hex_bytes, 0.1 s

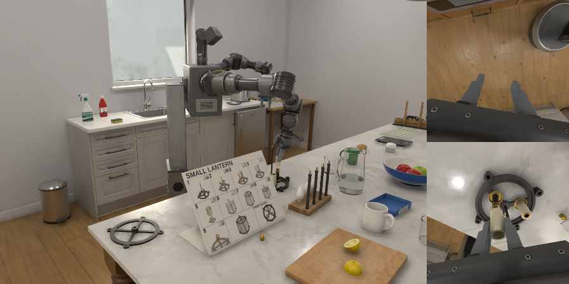R 339 550 1625, -25 97 -2, 10 0 -100, 24. L 390 412 2426, 0 100 0, -95 0 -31, 50. Base. Camera 683, 0 27 96, 100 0 0

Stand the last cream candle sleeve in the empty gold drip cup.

807800818800800800FFF8008008008008008008C4800800800
